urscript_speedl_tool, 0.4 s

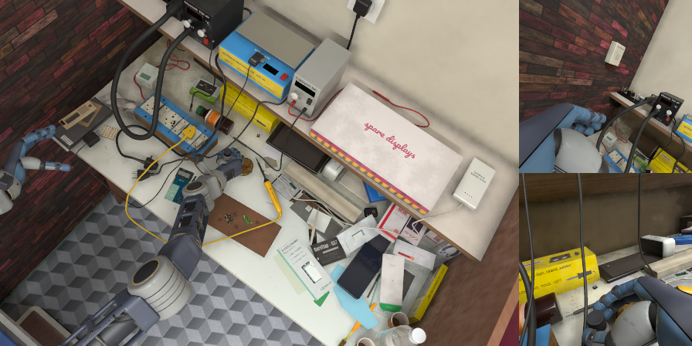R 34 1209 628, -14 53 84, 99 0 17, 20, tips 13 22 104, 20 54 106, 5 54 105, -8 34 56. L -337 896 458, 83 32 45, 47 1 -88, 81, tips 13 10 103, 18 -89 104, 3 -89 105, -11 -90 102. Camera 1248, 10 90 42, 99 -11 0

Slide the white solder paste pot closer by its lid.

speedl(in_tool([0.000, 0.000, 0.000, 0.00, 0.00, 0.00]), a=5) # right
rq_move(245) # right
set_thumb([0.000, 0.005, 0.000]) # right
set_index([-0.001, -0.008, -0.001]) # right
set_middle([0.000, -0.004, 0.000]) # right
set_ring([0.000, 0.000, 0.000]) # right
speedl(in_tool([0.000, 0.000, 0.000, 0.00, 0.00, 0.00]), a=5) # left
rq_move(0) # left
set_thumb([0.000, 0.000, 0.000]) # left
set_index([0.000, 0.000, 0.000]) # left
set_middle([0.000, 0.000, 0.000]) # left
set_ring([0.000, 0.000, 0.000]) # left
